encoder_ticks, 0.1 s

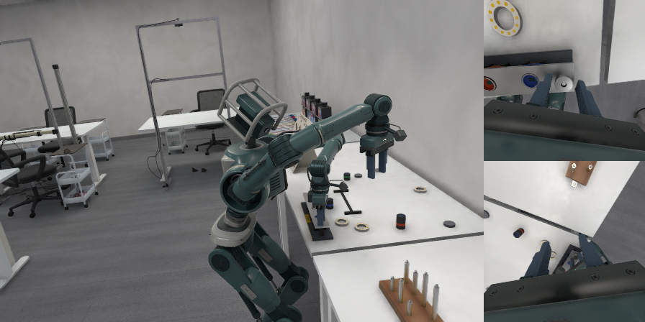R joints 137 31 -117 65 -54 106 65, 499 -245 328, 1 1 -100, -57 -82 -1, 49. L joints 105 -6 -94 95 -76 83 99, 312 -122 82, -1 0 -100, -2 -100 0, 42. Torso joints 320. Base. Camera 439 -1316 747, -31 89 -32, 95 29 -11
3606,2403,718,2793,1431,3255,2786,49,3238,1976,979,3131,1189,2995,3173,42,320,0,0,2048

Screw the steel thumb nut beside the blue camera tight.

3606,2403,718,2793,1431,3255,2786,49,3257,1979,964,3133,1206,2976,3412,42,320,0,0,2048
